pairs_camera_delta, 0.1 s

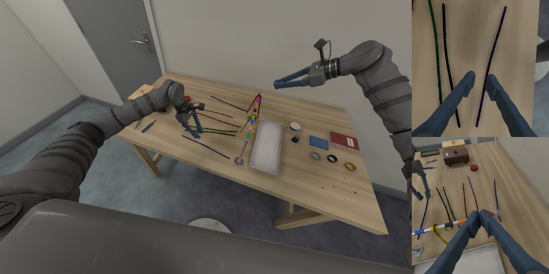R 314 -231 600, -65 0 76, 50 -75 43, 0. L -38 -18 716, 38 67 64, -42 74 -52, 20. Camera 619, 0 -61 -79

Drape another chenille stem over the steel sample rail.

R: position x=+0 y=+0 z=+0 | L: position x=-10 y=+17 z=+9 rotation rx=-0.4 ry=-2.6 rz=+4.5
